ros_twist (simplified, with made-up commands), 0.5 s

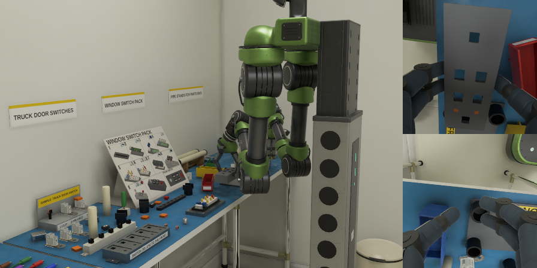R 300 -519 94, 0 1 -100, -21 98 1, 24, tips 0 -21 146, 12 20 147, -12 20 147. L 361 -131 86, -3 0 -100, 100 3 -3, 50, tips 0 34 144, 12 -33 147, -12 -34 146. Base. Camera -423 1545 545, 47 -87 -16, -88 -48 -1

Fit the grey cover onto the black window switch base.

right_twist: {linear: {x: 0.000, y: 0.000, z: 0.000}, angular: {x: 0.00, y: 0.00, z: 0.00}}
right_gripper: {position: 0.024}
right_thumb: {thumb_x: 0.000, thumb_y: 0.000, thumb_z: 0.000}
right_index: {index_x: 0.000, index_y: 0.000, index_z: 0.000}
right_middle: {middle_x: 0.000, middle_y: 0.000, middle_z: 0.000}
left_twist: {linear: {x: 0.064, y: 0.186, z: 0.058}, angular: {x: -0.01, y: 0.00, z: 0.00}}
left_gripper: {position: 0.035}
left_thumb: {thumb_x: 0.000, thumb_y: 0.000, thumb_z: 0.000}
left_index: {index_x: 0.000, index_y: 0.000, index_z: 0.000}
left_middle: {middle_x: 0.000, middle_y: 0.000, middle_z: 0.000}
cmd_vel: {linear: {x: 0.000, y: 0.000}, angular: {z: 0.000}}
